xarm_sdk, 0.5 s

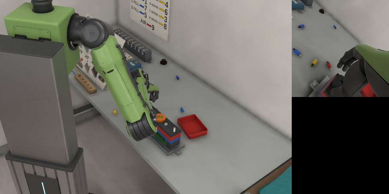R 323 -299 126, 0 0 -100, 89 -46 0, 52, tips 15 13 124, 24 80 125, 6 80 125, -10 40 65. Base. Camera -887 -542 1085, 78 16 -60, 22 -98 2
arm.set_servo_cartesian([323.3, -298.8, 125.6, -179.9, 0.0, 62.7])
arm.set_gripper_position(457)
arm.move_thumb(15.2, 13.2, 124.3)
arm.move_index(24.0, 79.7, 125.1)
arm.move_middle(6.3, 79.9, 125.0)
arm.move_ring(-9.8, 39.9, 65.3)
base.move(0.0, 0.0, 0.0)

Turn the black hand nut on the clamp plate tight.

arm.set_servo_cartesian([350.8, -304.6, 125.6, -179.4, 0.1, 59.0])
arm.set_gripper_position(377)
arm.move_thumb(15.1, 14.8, 124.4)
arm.move_index(24.0, 79.8, 125.1)
arm.move_middle(6.5, 79.5, 125.0)
base.move(-0.1, 0.0, 0.0)
